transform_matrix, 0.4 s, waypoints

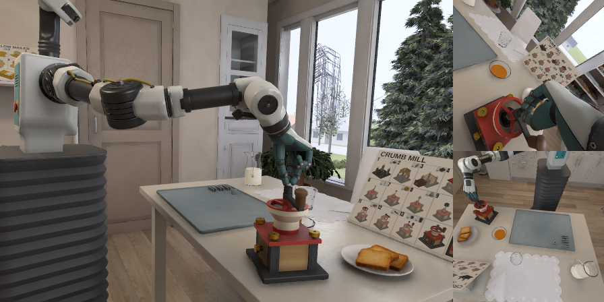R 407 -725 980, 4 -5 -100, 100 5 4, 3, tips 15 35 124, 24 55 126, 7 53 126, -10 40 66, -22 39 60. Base. Camera -200 -1233 1143, 62 78 -12, 78 -62 3
matrix: -0.046 0.998 0.043 0.407 0.998 0.048 -0.046 -0.725 -0.048 0.041 -0.998 0.980; gripper: 0.003; thumb: 0.015 0.035 0.124; index: 0.024 0.055 0.126; middle: 0.007 0.053 0.126; ring: -0.010 0.040 0.066; little: -0.022 0.039 0.060
base: 0.000 0.000 0.000

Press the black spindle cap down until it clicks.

matrix: -0.046 0.998 0.044 0.408 0.998 0.048 -0.045 -0.724 -0.047 0.042 -0.998 0.976; gripper: 0.000; thumb: 0.015 0.043 0.124; index: 0.024 0.051 0.125; middle: 0.006 0.051 0.125; ring: -0.010 0.041 0.066; little: -0.021 0.039 0.059
